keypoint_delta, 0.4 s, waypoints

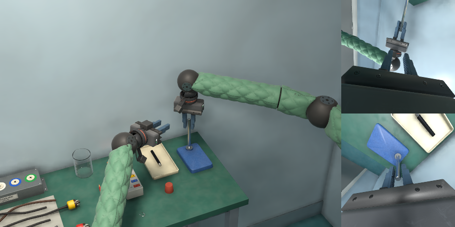R 43 1223 1632, 0 100 0, -96 0 27, 19. L -57 1121 1499, 60 19 78, -79 0 61, 29. Camera 1364, -1 58 81, 100 2 0

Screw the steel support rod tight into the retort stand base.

R500500501495501533506501467 L500501499500499501500499501
